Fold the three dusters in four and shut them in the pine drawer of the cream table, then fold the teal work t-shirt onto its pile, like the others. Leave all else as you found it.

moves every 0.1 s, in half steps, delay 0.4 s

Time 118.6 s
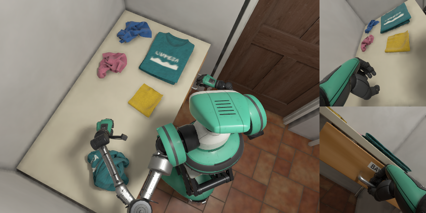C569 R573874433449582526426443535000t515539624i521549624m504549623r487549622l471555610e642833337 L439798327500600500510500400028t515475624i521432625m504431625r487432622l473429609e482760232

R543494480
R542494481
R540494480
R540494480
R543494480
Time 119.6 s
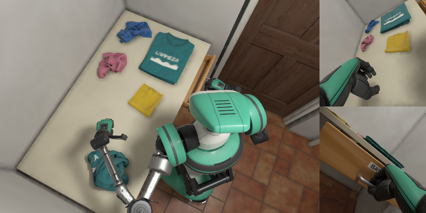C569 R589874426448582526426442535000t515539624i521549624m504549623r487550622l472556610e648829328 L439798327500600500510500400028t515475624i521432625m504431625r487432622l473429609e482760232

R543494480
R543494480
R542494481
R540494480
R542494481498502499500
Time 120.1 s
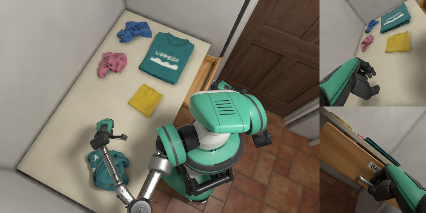C569 R599874421448582526426442535000t515539624i521549624m504549623r487550622l472556610e650827323 L439798327500600500510500400028t515475624i521432625m504431625r487432622l473429609e482760232

R543494480
R543494480
R543494480
R542494481
R539494482
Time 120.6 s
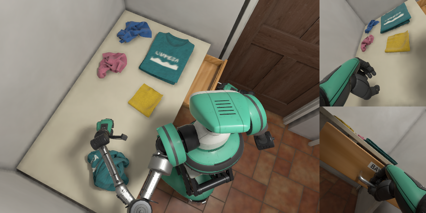C569 R608874416449582526426443535000t515539624i521549624m504549623r487550622l472556610e652824319 L439798327500600500510500400028t515475624i521432625m504431625r487432622l473429609e482760232

R531494486
R522494491
hold
hold
hold
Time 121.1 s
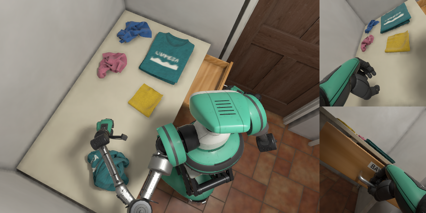C569 R618874412449582526426443535000t515539624i521549624m504549623r487550622l472556610e654822316 L439798327500600500510500400028t515475624i521432625m504431625r487432622l473429609e482760232

R507492498
R512492494
R515492494
R515492494
R515492494
R515492494
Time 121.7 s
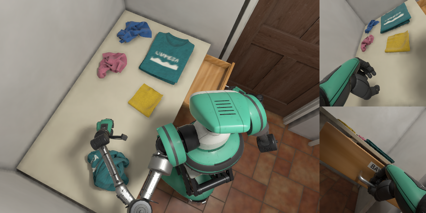C569 R620874411449582526426443535000t515539624i521549624m504549623r487550622l472556610e654821315 L439798327500600500510500400028t515475624i521432625m504431625r487432622l473429609e482760232

R515492494
R516492492
R516492492
R515492494
R515492494
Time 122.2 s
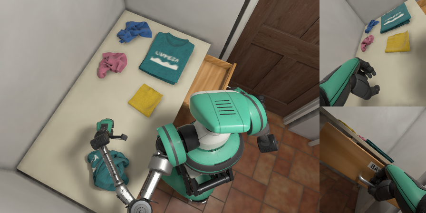C569 R623874409449582525426443535000t515539624i521549624m504549623r487550622l472556610e654821315 L439798327500600500510500400028t515475624i521432625m504431625r487432622l473429609e482760232

R516492492
R516492492
R515492494
R515492494
R515492494
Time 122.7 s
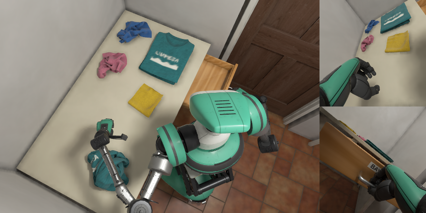C569 R626874408449582525426443535000t515539624i521549624m504549623r487550622l472556610e655820314 L439798327500600500510500400028t515475624i521432625m504431625r487432622l473429609e482760232

R516492492
R516492492
R515492494
R515492494
R515492494
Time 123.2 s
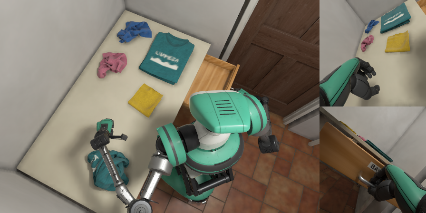C569 R628874407449582525426443535000t515539624i521549624m504549623r487550622l472556610e655820313 L439798327500600500510500400028t515475624i521432625m504431625r487432622l473429609e482760232

R515492494
R516492492
R516492492
R516492492
R515492494
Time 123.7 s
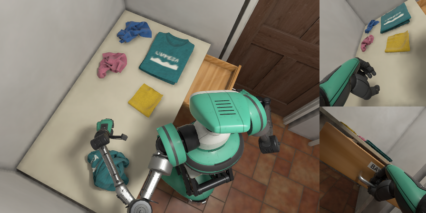C569 R631874405449582525426443535000t515539624i521549624m504549623r487550622l472556610e655819313 L439798327500600500510500400028t515475624i521432625m504431625r487432622l473429609e482760232

R515492494
R515492494
R516492492
R516492492
R516492492
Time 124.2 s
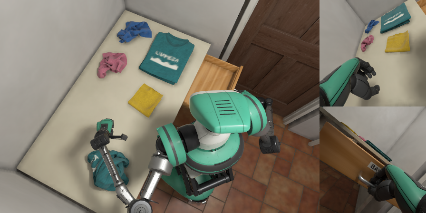C569 R634874404449582526426443535000t515539624i521549624m504549623r487550622l472556610e656818312 L439798327500600500510500400028t515475624i521432625m504431625r487432622l473429609e482760232

R515492494
R514492495
hold
R507492498
hold
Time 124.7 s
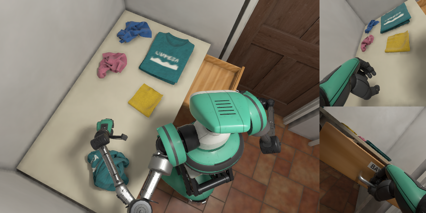C569 R637874402449582526426443535000t515539624i521549624m504549623r487550622l472556610e656818312 L439798327500600500510500400028t515475624i521432625m504431625r487432622l473429609e482760232

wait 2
R500498500500500500500
hold
R501498498l501497499
hold
Rt502519493i499492497r501497499l501498499
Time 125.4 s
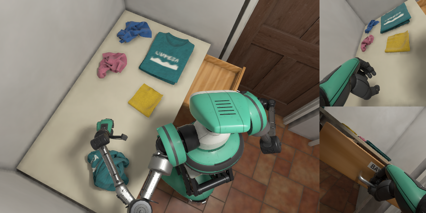C569 R638874402449582525426443535000t515539624i521549624m504549623r487550622l472556610e657818312 L439798327500600500510500400028t515475624i521432625m504431625r487432622l473429609e482760232

Rt501505498i500498499m500499500r500499500l500499500
Rt500499500i500501500m500501500r500501500l500501500
Rt500499500m500502500l500501500
Rt500499500i500502500m500503500r500502500l500502500
Rt500498500i500502500m500503500r500503500l500502500
Rt500494500i500509500m500508501r500508500l500506500
Rt500491500i500511501m500511502r501511499l501506500
Rt500494500i499509501m500509502r500508499l500507500
Rt500498500i499505501m500506501r500506499
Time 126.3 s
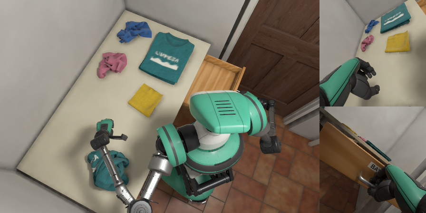C569 R638874402449582525426443535000t515537624i522551624m504551623r487551623l472558610e657818312 L439798327500600500510500400028t515475624i521432625m504431625r487432622l473429609e482760232

hold
Rr500502500
Ri500501500
hold
hold
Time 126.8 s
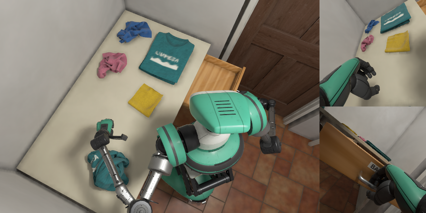C569 R638874402449582525426443535019t515529624i521563625m504563625r488563621l472567610e657818312 L439798327500600500510500400028t515475624i521432625m504431625r487432622l473429609e482760232

hold
hold
R497500500m500501501
R497502500500502500500
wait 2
R500498500
R511486496m500502500
R523470492
R531458488498498499500
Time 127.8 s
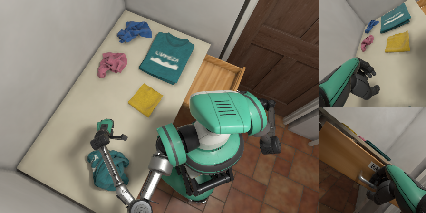C569 R638874402449582526426443536020t515529624i521564625m504563625r488565621l472567610e656818312 L439798327500600500510500400028t515475624i521432625m504431625r487432622l473429609e482760232

R530450487m500499500
R518444493500496497500m500499500
R504442498496494495500
R497440500496494492500e523470490
R495440504496496492500e522470491
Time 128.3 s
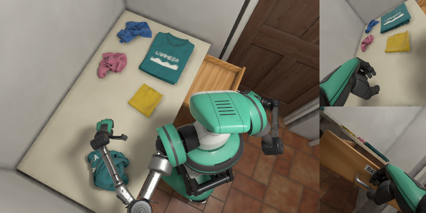C569 R643867400449582525426443536021t515529624i521564625m504565625r488565621l472567610e658815310 L439798327500600500510500400028t515475624i521432625m504431625r487432622l473429609e482760232

R489438504496496492500e519472494
R485436506494494491500
R478436509494494491500
R473438512496494492500
R474448511498496493500
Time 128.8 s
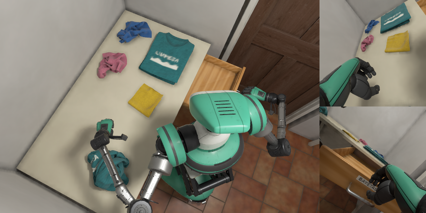C569 R644853399453586521421449534020t515529624i521564625m504564625r488565621l472567610e663808307 L439798327500600500510500400028t515475624i521432625m504431625r487432622l473429609e482760232

R478462509498498496500
R486480505
R496492502500500500500
hold
R500500500
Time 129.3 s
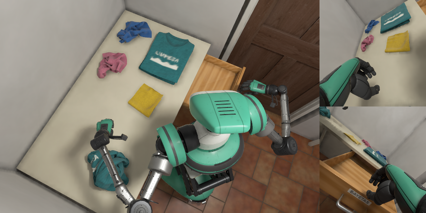C569 R638837401460591515415458533020t515529624i521564625m504564625r488565621l472567610e668802308 L439798327500600500510500400028t515475624i521432625m504431625r487432622l473429609e482760232

hold
Re490516503
Re475538506
Re467550510
Re465550514
R489496502498496499500t500495500i500506500m500506500r500506500l500505500e467548518
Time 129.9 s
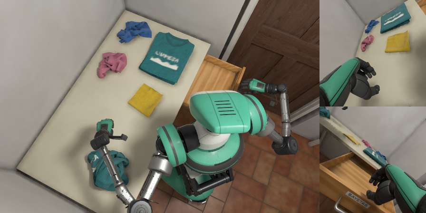C569 R637835402461591515415458533020t515529624i521564625m504564625r488565621l472567610e668802308 L439798327500600500510500400028t515475624i521432625m504431625r487432622l473429609e482760232

R469488504500494497500t500492500i500508500m500508500r500508500l500508500e477534520
R445480507499490494500e497514520
R421472509499484492500
R406466509500480490500
R398466509500480490500
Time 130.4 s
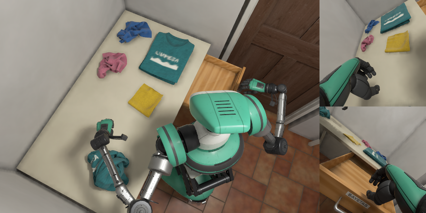C569 R636835402461591514415458532023t515528624i521566625m504566625r488566621l472568610e660814311 L439798327500600500510500400028t515475624i521432625m504431625r487432622l473429609e482760232

R398468506499480492500
R398470503499480492500
R399472502499480492500
R397474501500480493500
R398478499500480493500
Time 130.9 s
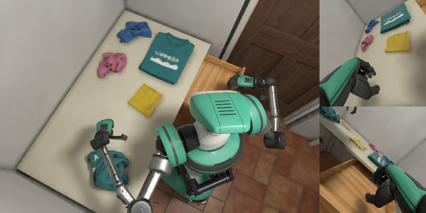C569 R616828404466594508408465520036t515521624i521572625m504572625r488572621l472575610e664815320 L439798327500600500510500400028t515475624i521432625m504431625r487432622l473429609e482760232

R398482496499480492500
R402484494499482492500
R412488494499484494500
R419492495499484494500
R424494495501486496500e468476593
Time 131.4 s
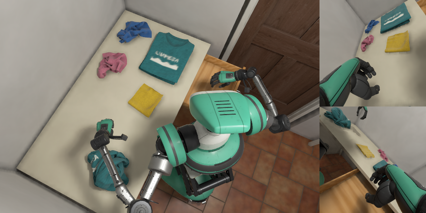C569 R589821405474597502403474502036t515521624i521572625m504572625r488573621l472575610e671811344 L439798327500600500510500400028t515475624i521432625m504431625r487432622l473429609e482760232

R425496494501486496500e447506578
R420498490501484496500e423536570
R408500486502478497500
R400502483504476495500
R399500482504476495500
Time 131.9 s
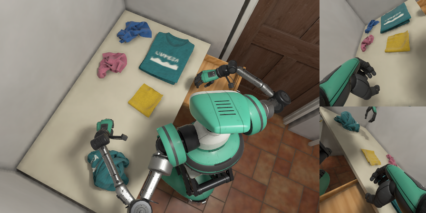C569 R566819403482598498402482487036t515521624i521572625m504572625r488573621l472575610e669800374 L439798327500600500510500400028t515475624i521432625m504431625r487432622l473429609e482760232

R400502477504476495500
R400504473504476495500
R399504472504476495500
R399506472504476495500
R400506470504476495500
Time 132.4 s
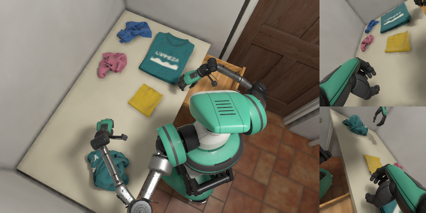C569 R542819399488599496406488469036t515521624i521572625m504572625r488573621l472575610e642810391 L439798327500600500510500400028t515475624i521432625m504431625r487432622l473429609e482760232

R401508469505476496500
R403510470504476498500
R404510468502476497500
R407512468502476497500
R407516468502476497500e406462482
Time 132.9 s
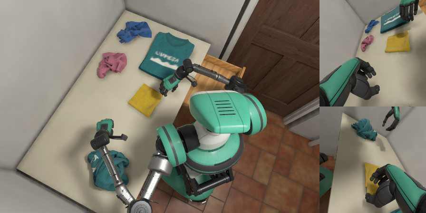C569 R515821392495600497415495448036t515521624i521572625m504572625r488573621l472575610e611809399 L439798327500600500510500400028t515475624i521432625m504431625r487432622l473429609e482760232

R410522467503476500500e415448487
R411530466500478503500e421440486
R421536469499480504500e427444478
R438532476500484503500e439458472
R456522485500490503500e456472475
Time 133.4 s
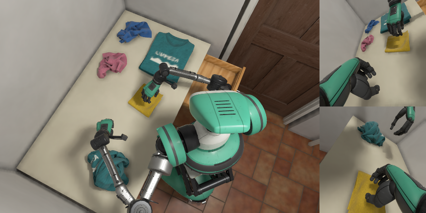C569 R490824383501600499429500429036t515521624i521572625m504572625r488573621l472575610e583802397 L439798327500600500510500400028t515475624i521432625m504431625r487432622l473429609e482760232

hold
R496502499
R502500501499500502500
hold
hold
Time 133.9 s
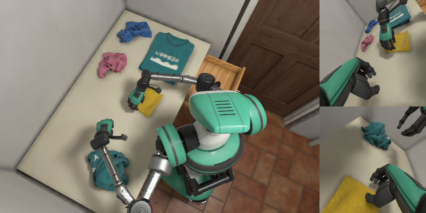C569 R472832376502600500442501418036t515521624i521572625m504572625r488573621l472575610e565789391 L439798327500600500510500400028t515475624i521432625m504431625r487432622l473429609e482760232

R500506500
R500514500e502498501
R501524498e502496504
R503530500e504496505
R503534500e505498504
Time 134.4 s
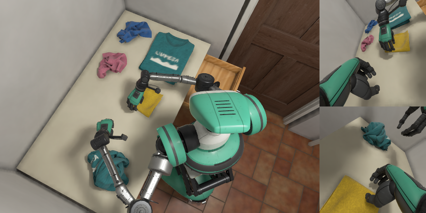C569 R471832376500600500443500418036t515521624i521572625m504572625r488573621l472575610e565788390 L439798327500600500510500400028t515475624i521432625m504431625r487432622l473429609e482760232

R503532500e503496502
R503528500e502498501
R503520500e502498501
R501510498
R500502500
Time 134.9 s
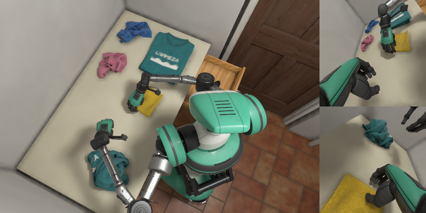C569 R471839375501600500443500418036t515521624i521572625m504572625r488573621l472575610e565788391 L439798327500600500510500400028t515475624i521432625m504431625r487432622l473429609e482760232

hold
hold
hold
R500502500
R500506500
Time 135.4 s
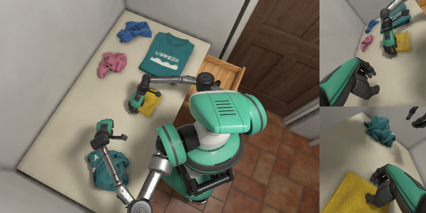C569 R472843375500600500443500418036t515521624i521572625m504572625r488573621l472575610e565787391 L439798327500600500510500400028t515475624i521432625m504431625r487432622l473429609e482760232

R500508500
R501508498
R501508498
hold
Rt501501501
hold
R502508501
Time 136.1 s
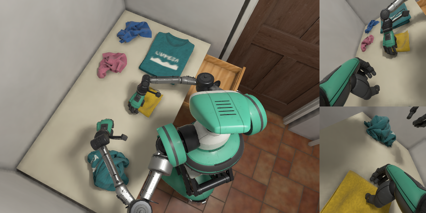C569 R472844375500600500443500418036t515521624i521572625m504572625r488573621l472575610e565788391 L439798327500600500510500400028t515475624i521432625m504431625r487432622l473429609e482760232

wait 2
Rt501506500i500495500m500495500r500495500l500496500
R500508500
Ri500495500m500495500r500495500l500496500
R500506500t500501500i500495500m500495500r500495500l500495500
Ri500495500m500495500r500495500l500495500
Ri500494500m500495500r500495500l500495500
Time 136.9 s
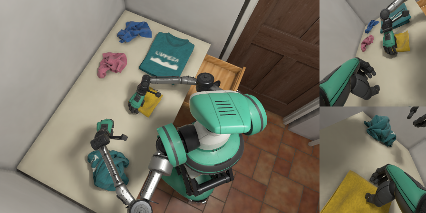C569 R472844375501600501443501418033t515522625i521569625m504570625r488570621l472573610e565788391 L439798327500600500510500400028t515475624i521432625m504431625r487432622l473429609e482760232

Ri500494500m500495500r500495500l500494500
Ri500494500m500495500r500495500l500494500
Ri500494500m500495500r500495500l500494499
R500508500i500493500m500495500r500495500l500493499
Ri500493499m500494499r500495500l500494500
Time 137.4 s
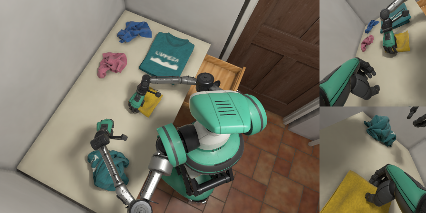C569 R472844375501600500443501418025t515522625i521562626m504562625r488563621l472566610e565788391 L439798327500600500510500400028t515475624i521432625m504431625r487432622l473429609e482760232

Ri500492498m500494499r500495500l500495500
Ri500492498m500494500r500495500l500495500
Rm500495500r500495500l500495500
Rt501507499i499496499r500495500l500496500
Rt502524495i498491496m500495497
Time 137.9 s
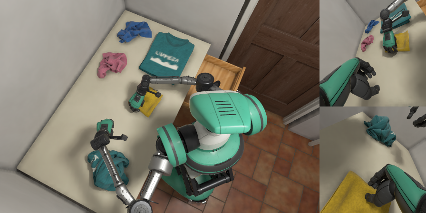C569 R472844375500600500443500418019t515521625i521555626m504555626r487555622l472556609e565788391 L439798327500600500510500400028t515475624i521432625m504431625r487432622l473429609e482760232

Rt503537489i498484493m501492495
Rt505543482i498480490m501489493
Rm501490495
Rt504535483i498480489m502490495
Rm503490496
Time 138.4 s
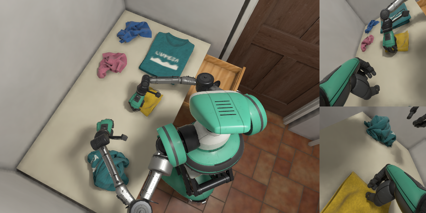C569 R471844375500600500443500418003t515530624i520547624m504549625r487547622l472549609e565788391 L439798327500600500510500400028t515475624i521432625m504431625r487432622l473429609e482760232

Rt504535483
R502508501t504535483
Rt504535483
Rt504535483
hold
hold
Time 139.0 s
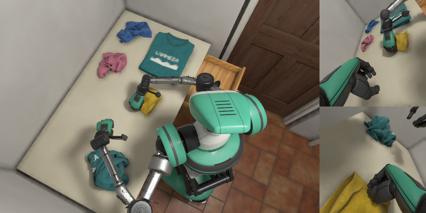C569 R471844375500600500443500418000t516535623i521548625m503546625r487547622l472549609e565788391 L439798327500600500510500400028t515475624i521432625m504431625r487432622l473429609e482760232

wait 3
R500494503
R504484505
R507470508
R510458507i497482490e510474520
R510450507e510462523
R510450510500502500500e512466521
R510452510
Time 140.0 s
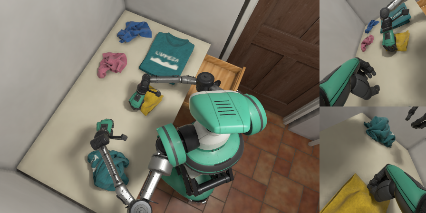C569 R472842376500600500443500418000t515543621i521546624m503546625r487547622l472549609e565787391 L439798327500600500510500400028t515475624i521432625m504431625r487432622l473429609e482760232

R512452511500504500500
R513452512500506500500
R515452516500506500500e520468520
R515454516498506499500e520460520
R515454516498506499500e520464517
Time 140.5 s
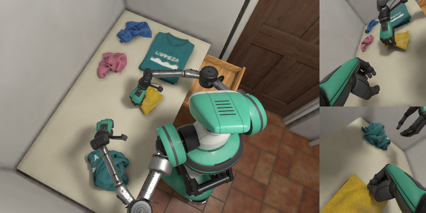C569 R474829378500600500442500419000t514543621i522547624m502546625r487547622l472549609e569780397 L439798327500600500510500400028t515475624i521432625m504431625r487432622l473429609e482760232

R518456516500506500500e522476517
R518454516500506500500e522476514
R518456516500508500500
R518454516500508500500
R519454514498510499500
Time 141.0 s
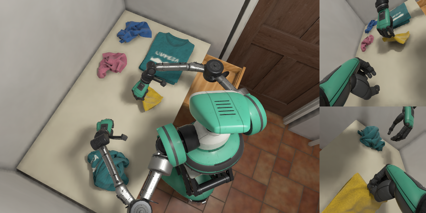C569 R478818381500600500438500422000t514543621i522547624m502546625r487547622l472549609e574772402 L439798327500600500510500400028t515475624i521432625m504431625r487432622l473429609e482760232

R519454514498510499500
R519454512500510500500
R519456512500510500500m503490494
R517464510500510500500
R512476507e515480506
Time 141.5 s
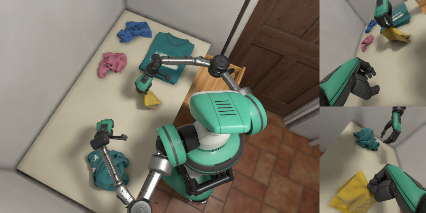C569 R483805386500600500431500427000t514543621i522547624m502546625r487547622l472549609e580766406 L439798327500600500510500400028t515475624i521432625m504431625r487432622l473429609e482759232

R506486505500504500500e508486503
hold
hold
Rt505526486
hold
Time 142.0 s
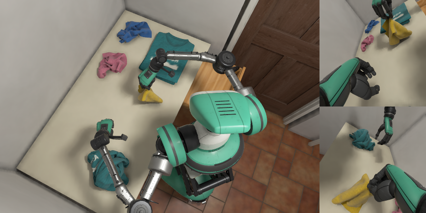C569 R487796388500600500426500433000t514543621i522547625m503546625r487547622l472549609e586761408 L439798327500600500510500400028t515475624i521432625m504431625r487432622l473429609e482760232

hold
hold
hold
hold
hold
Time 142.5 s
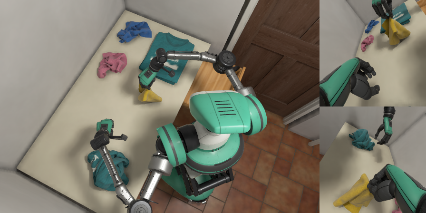C569 R488796389500600500425500433000t514543621i522547625m503547625r487547622l472549609e586761408 L439798327500600500510500400028t515475624i521432625m504431625r487432622l473429609e482759232

hold
hold
hold
hold
hold
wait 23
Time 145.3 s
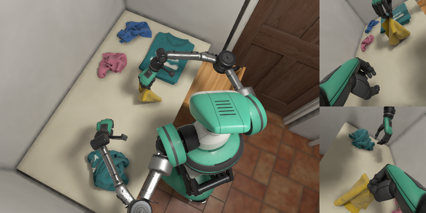C569 R488796389500600500425500433000t514544621i522547625m503547625r487547622l472549609e586761408 L439798327500600500510500400028t515475624i521432625m504431625r487432622l473429609e482759232

hold
hold
hold
hold
hold
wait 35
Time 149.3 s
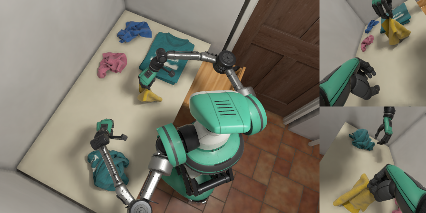C569 R488796389500600500425500433000t514544621i522547625m503547625r487547622l472549609e586761408 L439798327500600500510500400028t515475624i521432625m504431625r487432622l473429609e482759232

hold
hold
hold
hold
hold
R497486500498502503500
